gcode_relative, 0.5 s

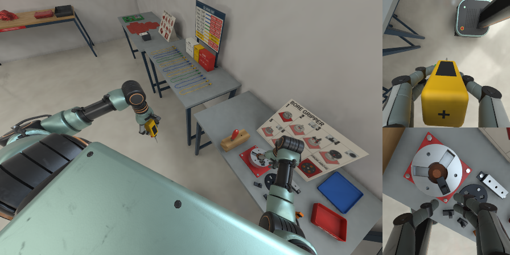R 508 -251 120, 4 -7 -100, 6 -100 7, 27, tips 0 -23 145, 12 22 147, -12 21 147. L 354 374 279, 0 -1 -100, -100 0 0, 36, tips 0 26 145, 12 -27 146, -12 -27 146. Base. Camera 119 33 829, 50 24 -83, 43 -90 0

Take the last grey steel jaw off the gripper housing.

T1 G91 G1 X12.8 Y3.8 Z-1.9 A-0.2 B0.1 C-8.0 S27.9
T2 G91 G1 X0.0 Y0.0 Z0.0 A0.0 B0.0 C0.0 S20.6
